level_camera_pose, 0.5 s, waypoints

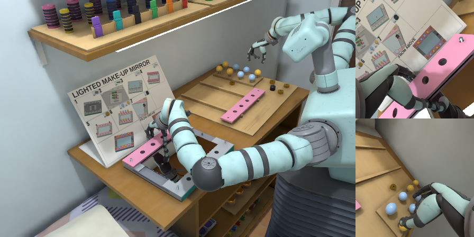R 363 617 1408, 0 100 -1, -84 0 54, 34, tips 15 6 105, 18 73 105, 4 32 88. L -110 718 919, -1 100 -2, 77 0 -64, 53, tips 13 -7 104, 18 -72 105, 4 -73 105. Base. Camera 754, -3 56 83, 100 5 0
R591654602500600499416500554034t500500500i500500500m500500500 L473679480499600498577500436053t500500500i500500500m500500500 B500500500

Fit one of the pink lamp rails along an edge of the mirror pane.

R591654602499600499416500554034i500499500 L473680480499600498577500436057t500503500i500497500m500498500
